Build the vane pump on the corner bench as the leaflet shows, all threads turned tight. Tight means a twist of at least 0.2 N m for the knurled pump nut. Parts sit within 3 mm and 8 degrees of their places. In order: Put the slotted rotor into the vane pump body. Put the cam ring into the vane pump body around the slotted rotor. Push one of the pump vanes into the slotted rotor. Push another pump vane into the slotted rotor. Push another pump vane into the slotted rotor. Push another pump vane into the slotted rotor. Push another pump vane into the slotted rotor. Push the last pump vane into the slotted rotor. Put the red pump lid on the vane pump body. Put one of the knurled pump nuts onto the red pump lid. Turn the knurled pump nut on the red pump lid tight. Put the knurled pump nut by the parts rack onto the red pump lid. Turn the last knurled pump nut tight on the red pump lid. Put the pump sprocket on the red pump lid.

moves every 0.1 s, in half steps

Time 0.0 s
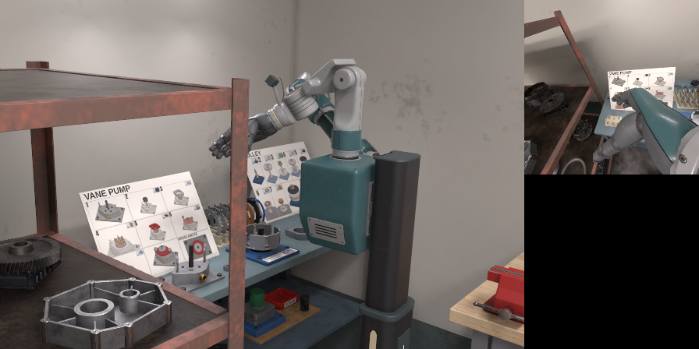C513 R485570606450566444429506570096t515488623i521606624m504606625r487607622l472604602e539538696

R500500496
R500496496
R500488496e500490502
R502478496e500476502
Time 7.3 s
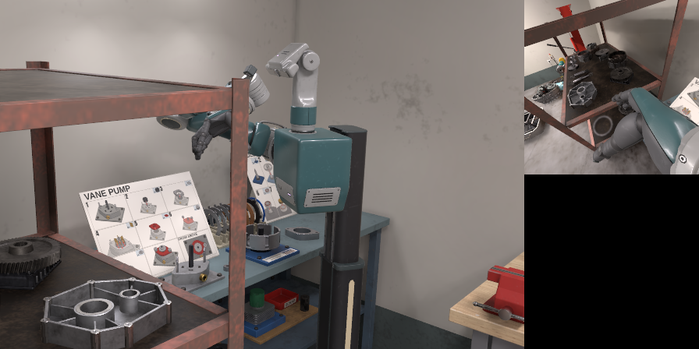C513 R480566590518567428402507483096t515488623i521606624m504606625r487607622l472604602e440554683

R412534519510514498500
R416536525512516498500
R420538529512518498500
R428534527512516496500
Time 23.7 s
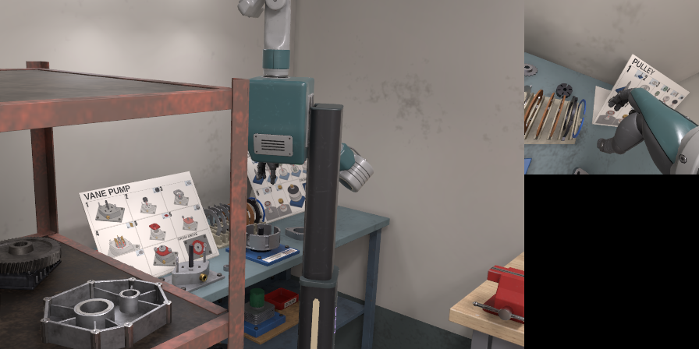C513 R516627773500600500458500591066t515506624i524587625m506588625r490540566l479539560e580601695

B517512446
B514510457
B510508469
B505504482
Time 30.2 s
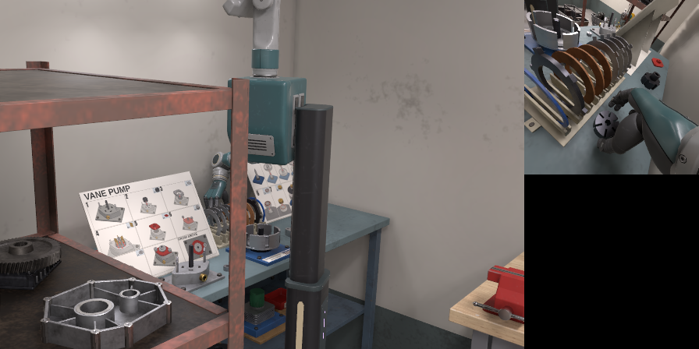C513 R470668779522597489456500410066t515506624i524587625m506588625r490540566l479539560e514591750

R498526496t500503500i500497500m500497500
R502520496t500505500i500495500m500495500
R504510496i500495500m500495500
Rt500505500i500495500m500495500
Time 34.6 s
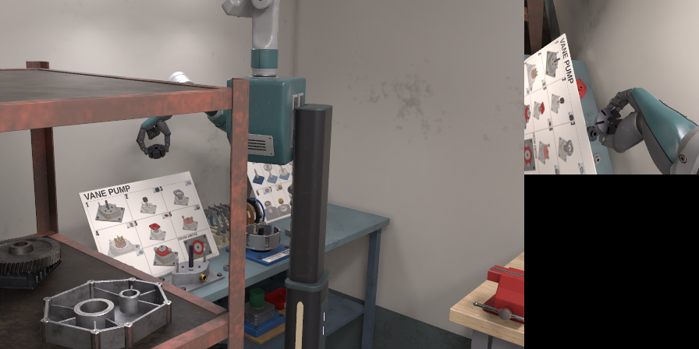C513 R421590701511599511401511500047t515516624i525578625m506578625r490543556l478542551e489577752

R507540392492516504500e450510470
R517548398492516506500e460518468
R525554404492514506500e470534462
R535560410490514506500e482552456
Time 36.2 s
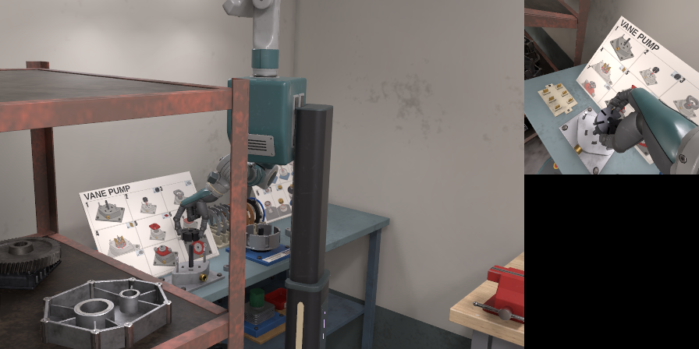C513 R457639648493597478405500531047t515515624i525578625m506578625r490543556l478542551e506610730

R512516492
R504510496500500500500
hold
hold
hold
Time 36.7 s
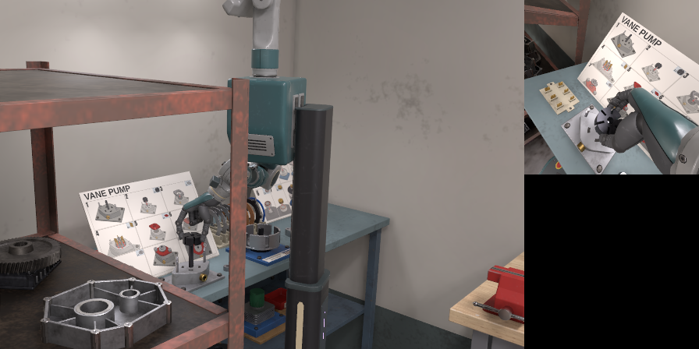C513 R457641647493597477405500531047t515515624i525578625m506578625r490543556l478542551e508611730

hold
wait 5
R500498498e494496504
Rt505544485i496477495m500478493e494496506
R502500498
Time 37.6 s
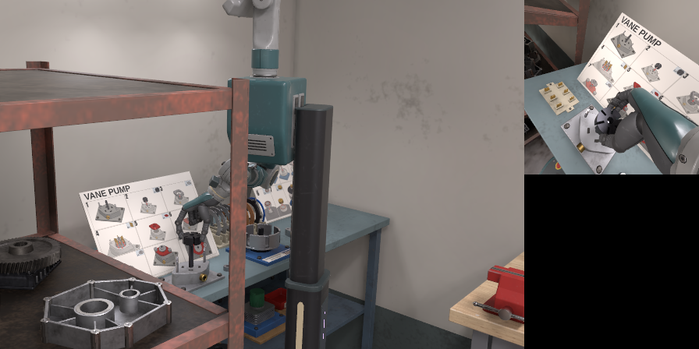C513 R457641648493597477405500531047t516515624i524578625m506578625r490543556l478542551e507611730

hold
hold
R498502496500502498500
R496508494
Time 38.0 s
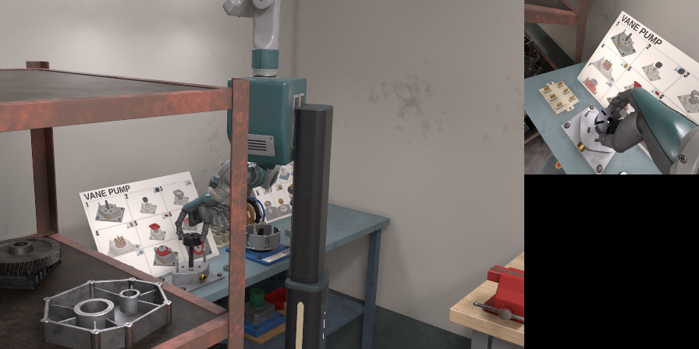C513 R457642647493597477405501532048t516515624i523578625m505578625r490543556l478542551e507611730

R496510496
R500510498
R502510498
R502512498
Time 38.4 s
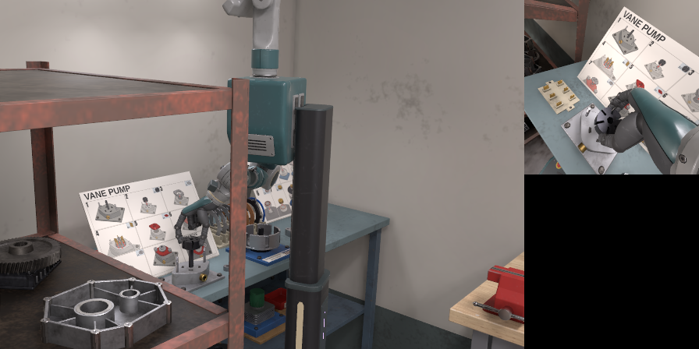C513 R457645647493597477405501532048t517515624i523578625m505578625r490543556l478542551e508611729

hold
Rt503544484
hold
hold
R502508498
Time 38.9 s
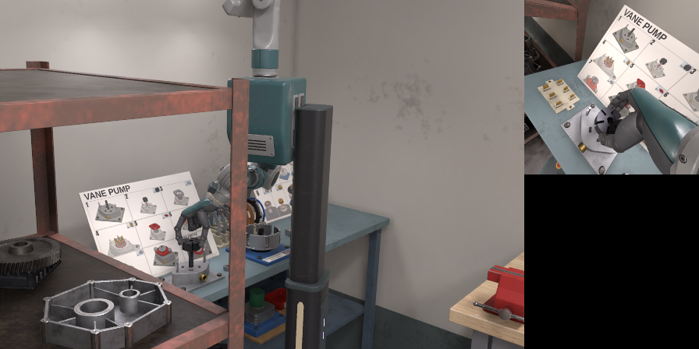C513 R457645647493597477405501532047t517516624i523578625m505578625r490543556l478542551e508611730

R502520498t502543484
R502530498
R502536498e504498504
R502538498
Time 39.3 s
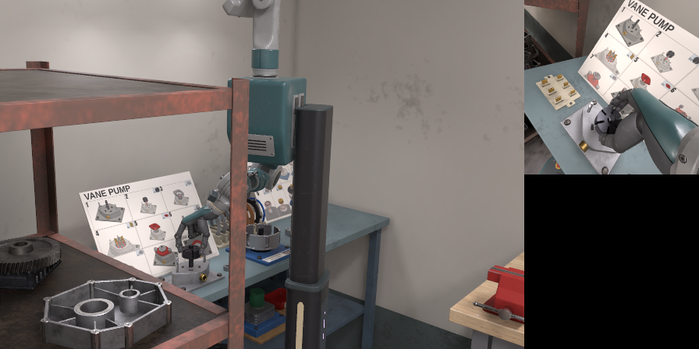C513 R457653647493597477405501532047t516516624i523578625m505578625r490543556l478542551e510611730

R500538500500500498500
R502532500
R502528500
R502520500t502543485
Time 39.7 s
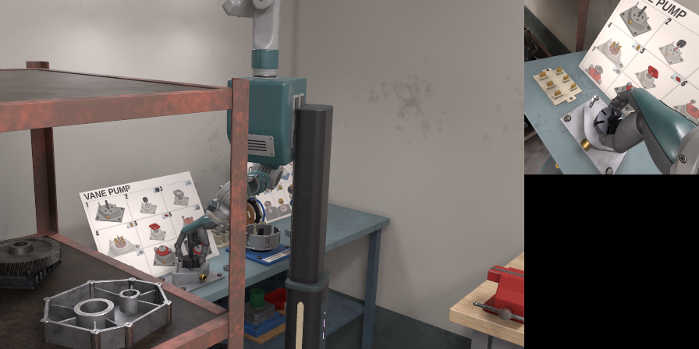C513 R457659647494597477405502532048t516516624i523578625m505578625r490543556l478542551e511611730

R502512500
hold
R502502500
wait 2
Rt500523495i499488498m501488497
Rt499500500i500499500m500499500
Rt500499500i500501500m500501500
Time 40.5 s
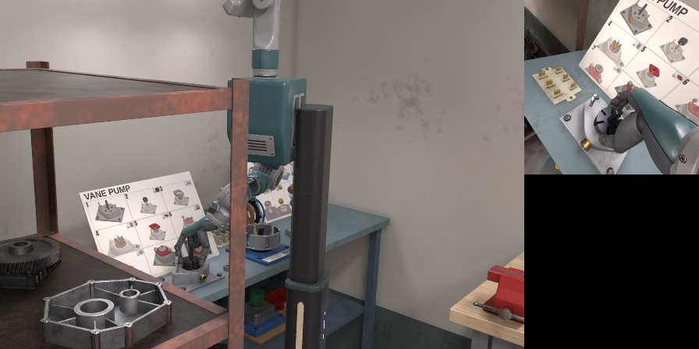C513 R457660647494597477405501532049t516514624i524579625m506578625r490543556l478542551e511611730

R502502498t500499500i499502500m499502500
Rt500499500i499502500m500502500
R502498496t500499500i500502500m500502500
R500490496t499493500i500506500m500506500r500498504l500499503
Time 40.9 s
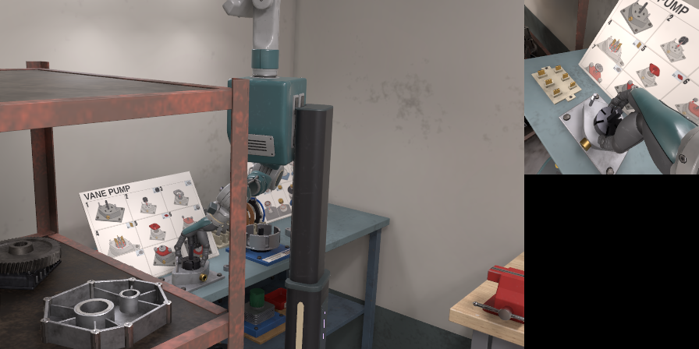C513 R457660647494597477405502532054t516512624i523582625m506581625r490543556l478542551e511611730

R500478496t499496500i501507500m500505500
R500462496t499498500i500504500m501502500r500498507l501498506e490496504
R500450498t500502500i500499500m501499500r500500504l500499504e486496504
R498444496t500502500i500496500r500500503l500500503e484498500
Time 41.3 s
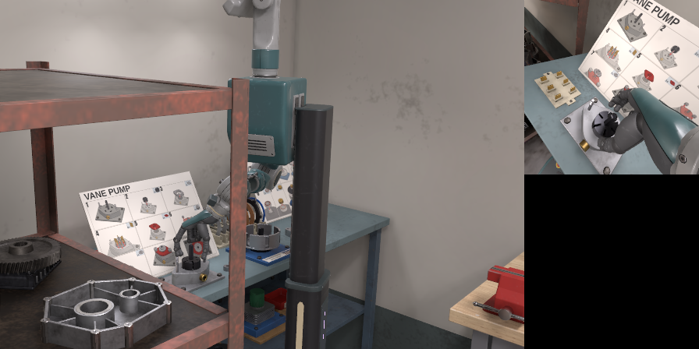C513 R457653647494597477405502532062t515508624i523587626m506585625r490541562l478539556e510611730

R492442492r500500502l500500502e480502494
R478444482m500499500r500500502e466506480
R462448474i500499500r500500502e452510470
R452452468r500500502l501500501e444510463
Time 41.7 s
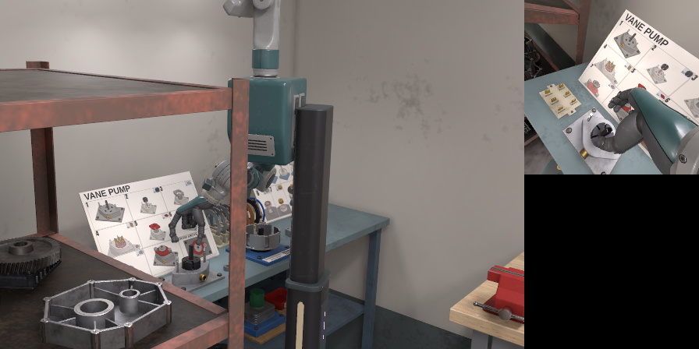C513 R453643645494597477405502532059t515510624i524584626m506584625r490541564l478539558e503612726

R450456470l501500501
R462468476r500499501
R478480484
R492492492
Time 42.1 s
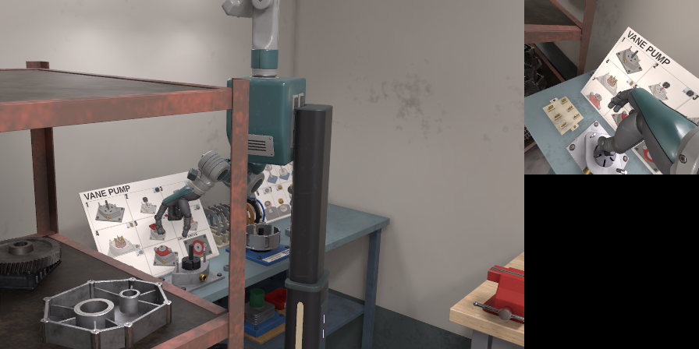C513 R444635640495597477405502532059t515510624i523584626m506583625r490540566l479539559e493614720

R498498496500500502500
hold
hold
B500499501
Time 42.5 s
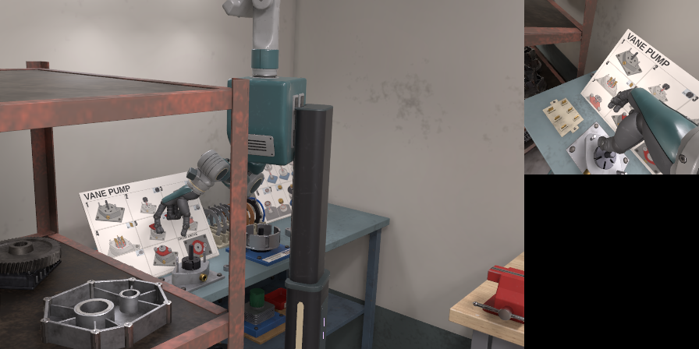C513 R443635640494597477405502532059t515510624i523584626m506583625r490540566l479539559e493614719

B498497510
B495492526
B492486544
B490481558
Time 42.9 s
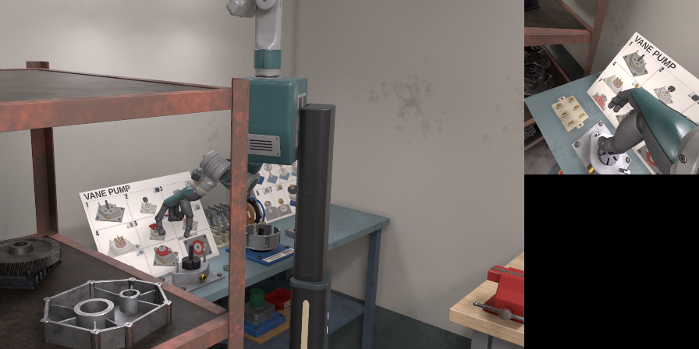C513 R447635636496597476403502523059t515510624i523584626m506583625r490540566l479539559e491614720

B489479566
B488478567
B489480561
B491484551
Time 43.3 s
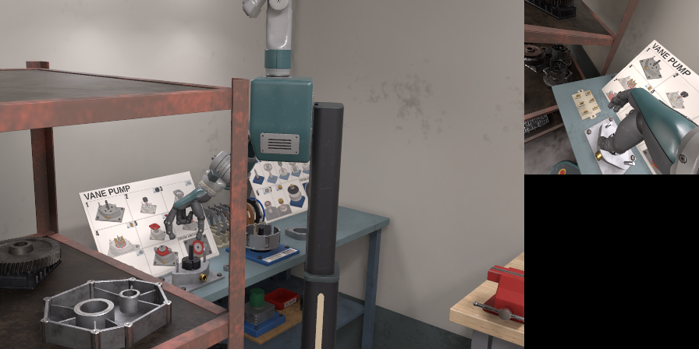C513 R456635630500597476400502505059t515510624i523584626m506583625r490540566l479539559e483614720

B495489535
B498495517
hold
hold
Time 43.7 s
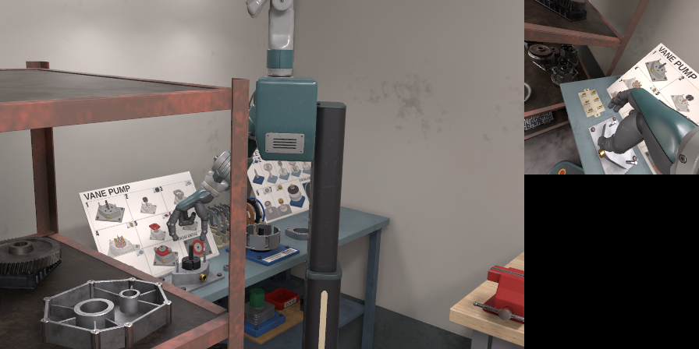C513 R457635628502597476400502500059t515510624i523584626m506583625r490540566l479539559e479614719

hold
hold
hold
hold
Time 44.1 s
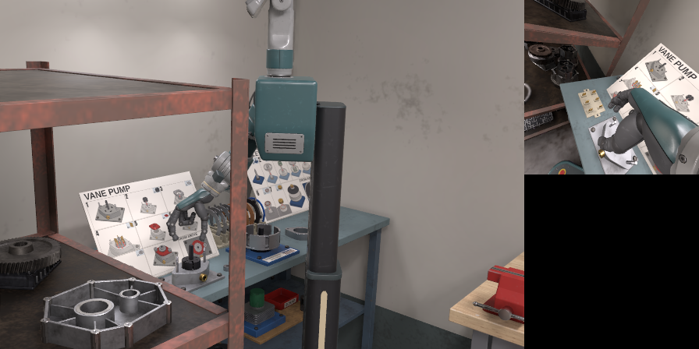C513 R457635628502597476400502500059t515510624i523584626m506583625r490540566l479539559e480614720

hold
hold
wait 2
R502498498502496498500e506504500
R502498498502494494500e512508498
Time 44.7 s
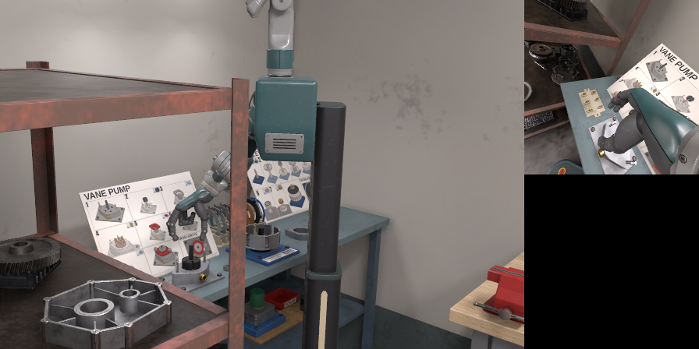C513 R457634628502597476400502499059t515510624i523584626m506583625r490540566l479539559e480614719

R502498496502494492500e516510496
R500496496502492492500e518510494
R500496498504490492500e522512494
R498496500504488490500e528514492
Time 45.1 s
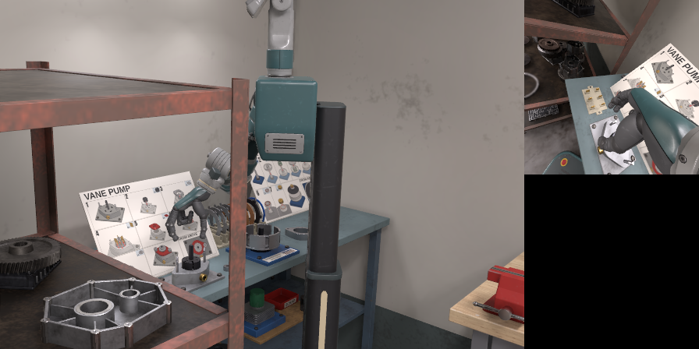C513 R457634628511597479401509492059t515510624i523584626m506583625r490540566l479539559e484616718

R500496500502484488500e532516492
R500496504500482486500e536516492
R498494508500482486500e540518490
R496494510498480486500e544516488
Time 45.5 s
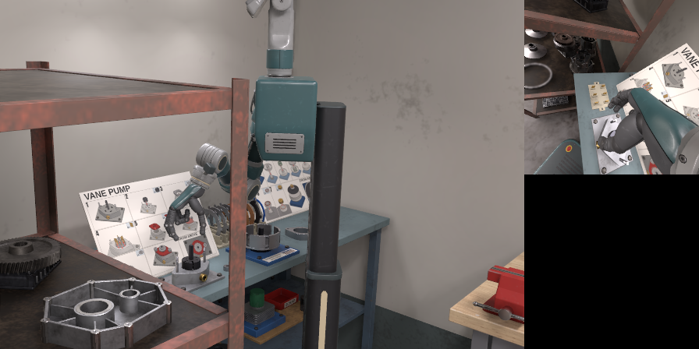C513 R457633630523595481404519480059t515510624i523584626m506583625r490540566l479539559e491620716

R498496514496478488500e548516488
R498496520494476488500e552516490
R498496526490476490500e556516487
R496498532488476492500e560514485
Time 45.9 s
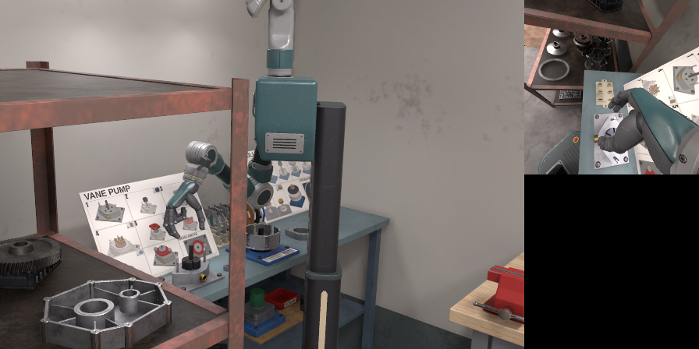C513 R457632635535592480411525462059t515510624i523584626m506583625r490540566l479539559e502623713

R498502538486476494500e564512485
R500504546484476498500e566508485
R502506552484476502500e568506487
R505508560482478504500e570502485
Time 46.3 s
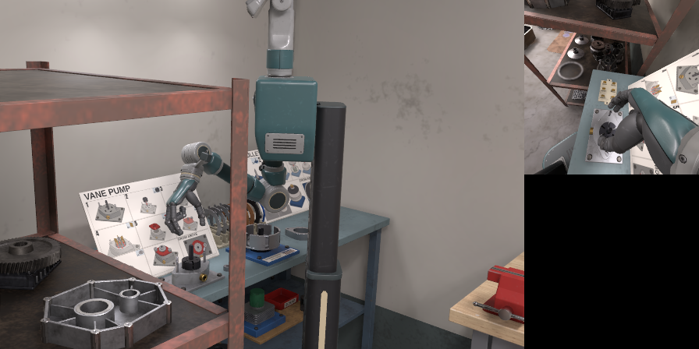C513 R457633644539589477418522447059t515510624i523584626m506583625r490540566l479539559e515625710

R507510566482480508500e572500485
R511512574482482512500e574496485
R517514580484486516500e574492487
R521516584486488520500e576488487
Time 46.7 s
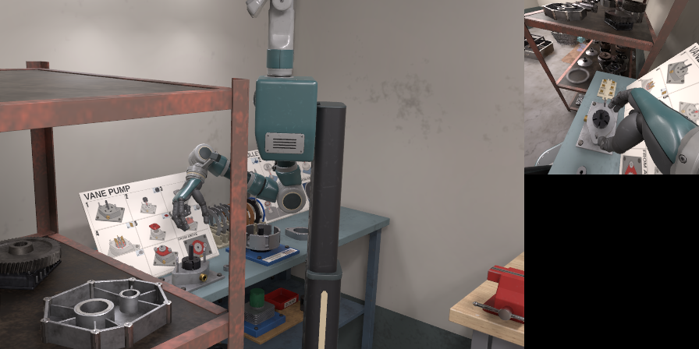C513 R459636662534588468425505434059t515510624i523584626m506583625r490540566l479539559e531624707

R527516588488490524500e574484487
R533514590492492526500e574482487
R537512594496496528500e570478487
R541510594500496528500e568474487
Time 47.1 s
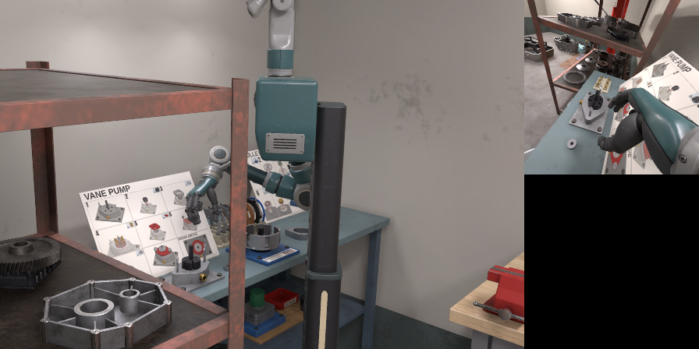C513 R466639681518592464429487431059t515510624i523584626m506583625r490540566l479539559e546621704

R547506594504498530500e566472489
R551502592508498530500e564470489
R553498588512500528500e558470489
R553494584514500526500e554468490
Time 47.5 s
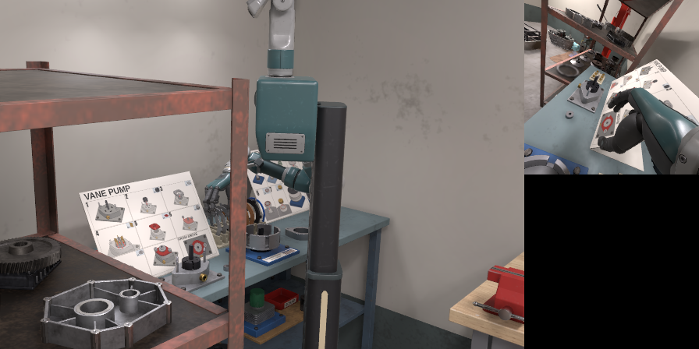C513 R476639701498596470433477430059t515510624i523584626m506583625r490540566l479539559e560614701

R553490580516498526500e550468492
R553486574518498524500e546466492
R551482568520500522500e542468492
R547480562520500520500
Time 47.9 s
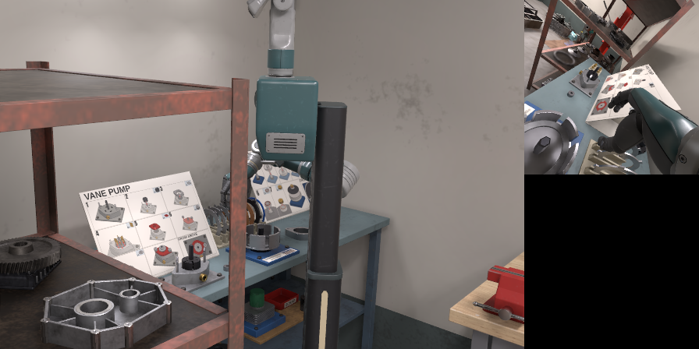C513 R486636715484597481437475427059t515510624i523584626m506583625r490540566l479539559e570607698

R542480554520498516500
R536480546518498514500
R532480538516498512500
R526482530514498510500
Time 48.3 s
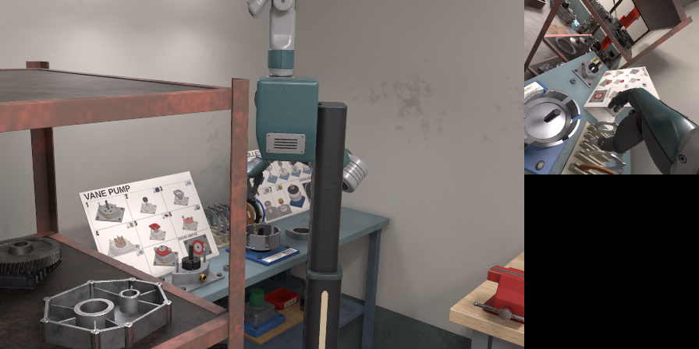C513 R495631727472596495441479422059t515510624i523584626m506583625r490540566l479539559e576602696

R520486522512498506500
R512490516508500504500
R506494508506500502500
R502498502
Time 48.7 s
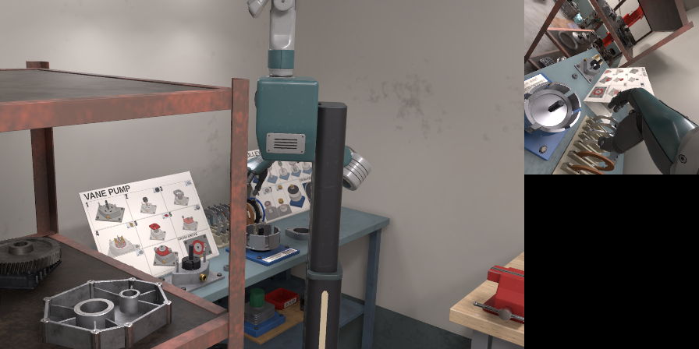C513 R498629730469595500442482421059t515510624i523584626m506583625r490540566l479539559e578600695

hold
R498500498
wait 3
R496500498
R494500496
R494500496
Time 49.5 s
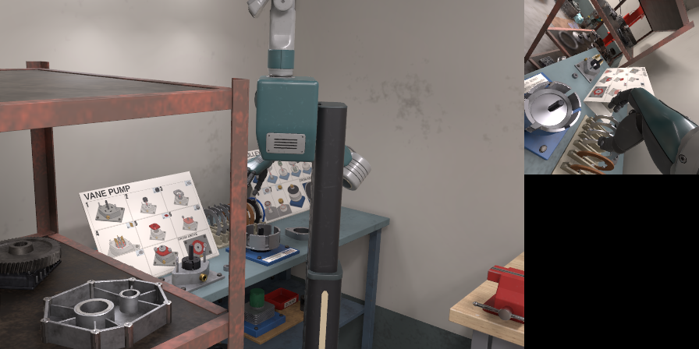C513 R497629730470595500442482421059t515510624i523584626m506583625r490540566l479539559e578600696

hold
hold
R506506502t500497500i500503500m500504500
R518514508500498498500t500491500i500509500m500509500
R536526516502496494500t500486500i500514500m500514500
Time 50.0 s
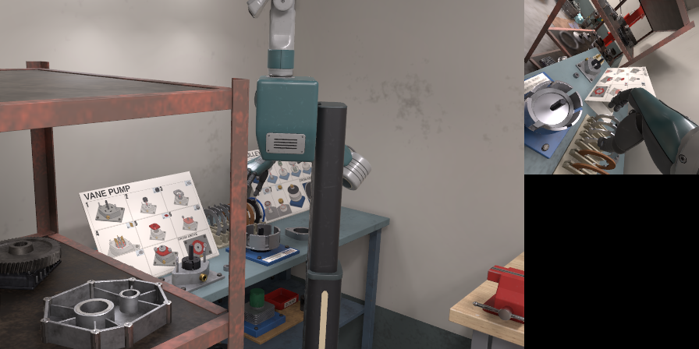C513 R498630731470595500442482421062t515509624i524585626m506585625r490540566l479539559e578600695

R550538526504496492500t500483499i500515500m500517500
R564548531504496490500i500509500
R574552535502494488500t500493499i500506499
R578554537504494488500
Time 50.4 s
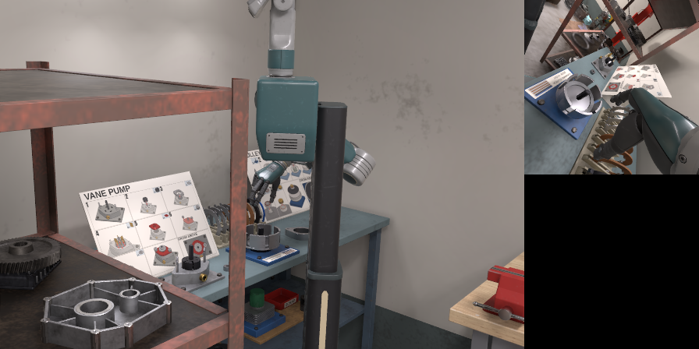C513 R510638736475597501444486419096t515491624i524601626m506603626r490540566l479539559e582596695

R576556537504494488500
R576556535504494488500
R574554535504492486500
R570550533504494488500
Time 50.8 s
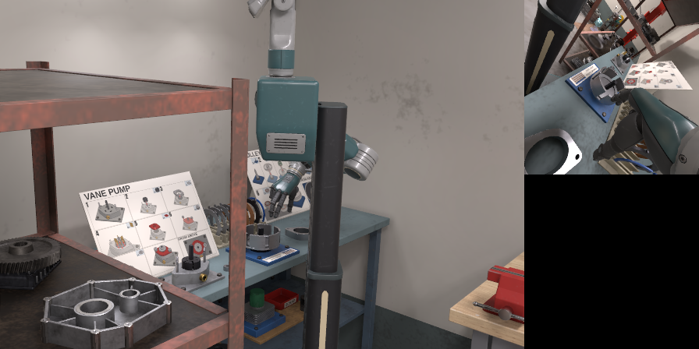C513 R528650744483599501447492416096t515489623i524604625m506604626r490540566l479539559e584592698

R564546529504494488500
R556540525504496490500
R544534522502496492500
R534526516502496492500
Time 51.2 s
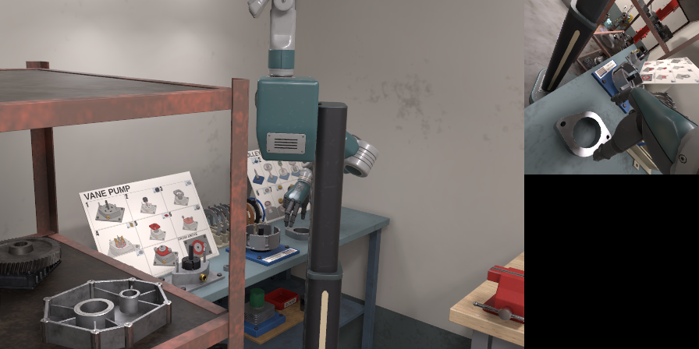C513 R543660751490600502450497414096t515489623i524604625m506604626r490540566l479539559e585591702

R526520512
R518512508502498496500
R510506504
hold
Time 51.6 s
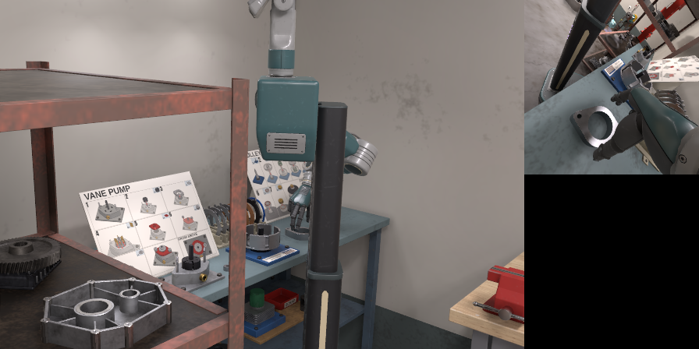C513 R547663753493600503451499413096t515489623i524604625m506604626r490540566l479539559e585590704

hold
R498500498
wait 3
R498510498
R498522498
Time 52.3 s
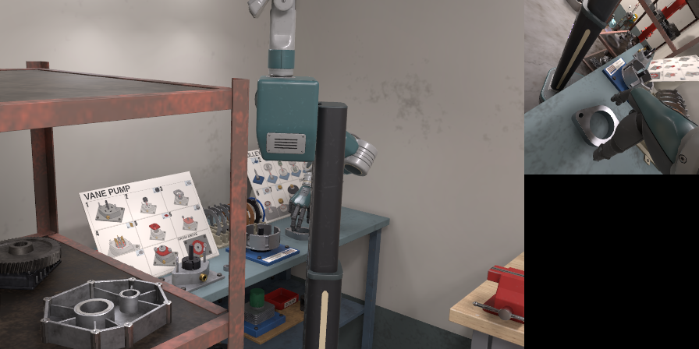C513 R548664753493600503451500413096t515489623i524604625m506604626r490540566l479539559e584590704

R498532500
R498534500t500506501i500496501m500498500
R498526500t500509501i500494501m500496500
R498516500m500496500
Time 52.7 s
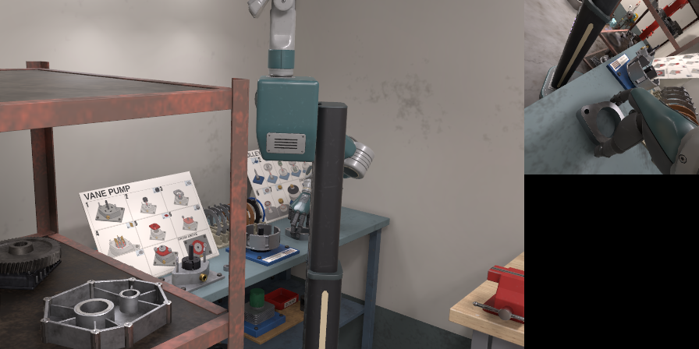C513 R548671753493600503451499413089t515496624i524599626m506601626r490540566l479539559e582593706

R500508498t500505500i500496500m500496500
Rt500505500i500497500m500496500
Rt499500500i500497500m500495500
Ri500497500m500495500
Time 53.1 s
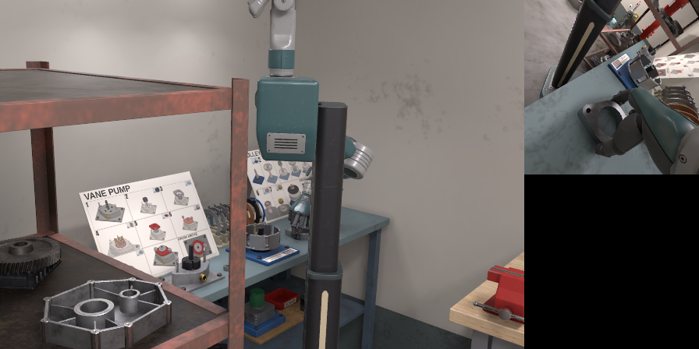C513 R548672753493600503451499413083t515498624i524596626m506596625r490540566l479539559e582593706

Ri500502500m500495500
Rm500495500
Rt501510501i500497500m500497500
Rt501529500i499486501m500489499r500501498l500500498
Rt503545496i499478501m500480498r500500497
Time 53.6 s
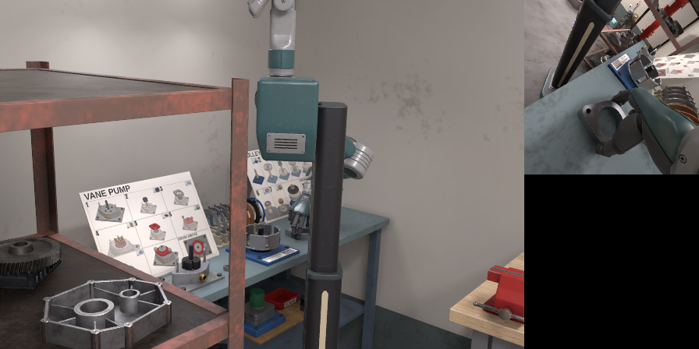C513 R548672753493600503451499413080t515499624i523594626m506594625r490540565l479539559e582593706

Rt503548493i499478500m499477496l501500497
R496496498i499477500m499476497r500500497
R498486496m500476496r500500497l501501498
R496472496l500500498
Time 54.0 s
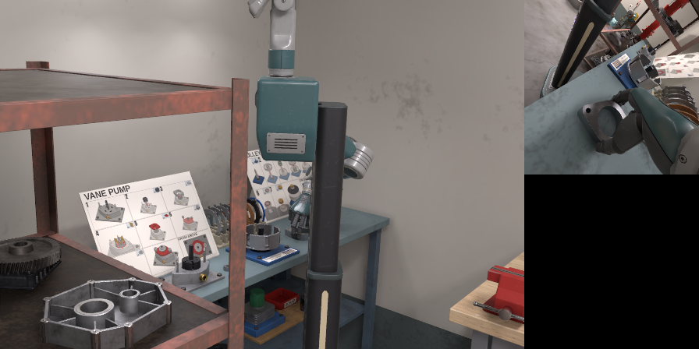C513 R548671753493600503451500413078t515501625i524594626m506594625r490540562l479540556e582593705

R492454496r500500497l500500498
R482440494500498498500
R460428484496492498500r500501497l500501498
R434424475494488498500
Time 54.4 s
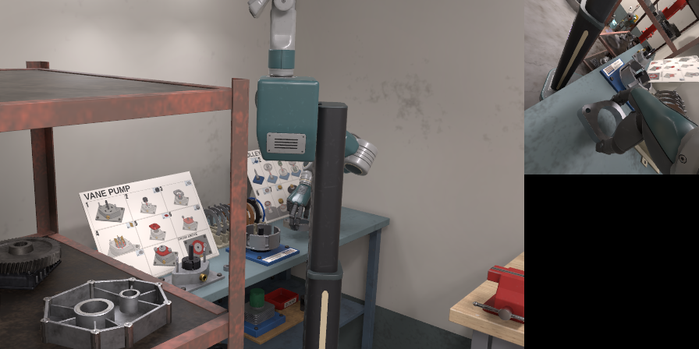C513 R544661752494600502453499412078t515501625i525594626m506594625r490540559l479540553e585590705

R418428463494484496500e494502518
R414434453494484496500t502546492i497476499r500501498l500501498e488508520
R413438443494482498500
R415442439494482498500
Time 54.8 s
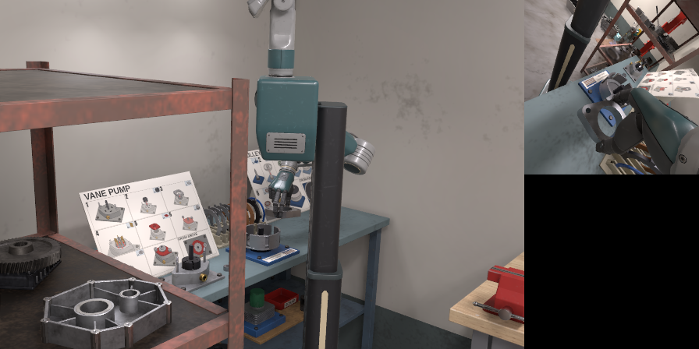C513 R527647743497600498464497407078t515501625i524594626m506594625r490541556l478541551e583590709

R415446437494482498500r499502499
R415450435494482500500
R413454433496480500500
R415454431496480500500e463514560
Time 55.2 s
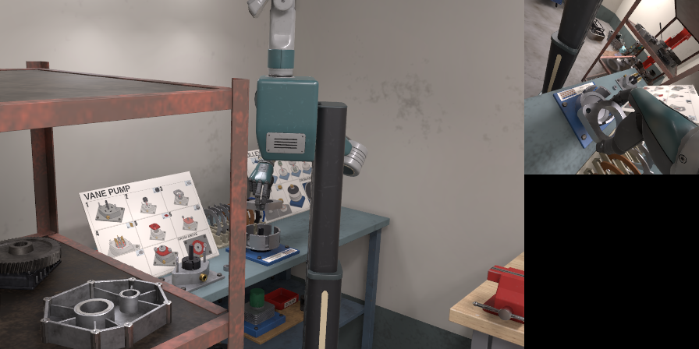C513 R509638730498600494477494403078t515501625i524594626m506594625r490543556l478542551e578594716

R417456427496480500500e457506574
R419460425496478500500e443514575
R419464423498478500500e429512583
R417466421498478502500e415506591
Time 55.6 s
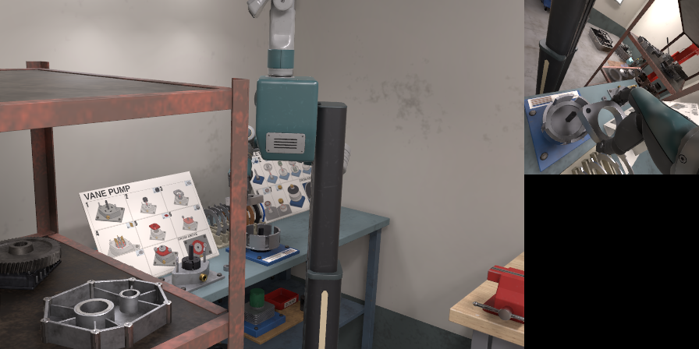C513 R492630715500600492493492401078t515501625i524594626m506594625r490543556l478542551e567596732

R419468417498476502500
R421472415500476502500
R425476413500476504500
R427480411500476504500e362536523
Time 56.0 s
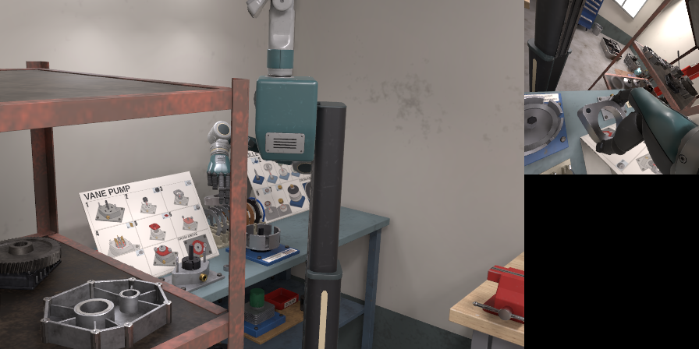C513 R475626698500600493511493401078t515501625i524594626m506594625r490543556l478542551e542600747

R431484409500476504500e360542499
R433490405500474504500e360542477
R439498399500472506500e366530471
R445506394500472506500e376522463
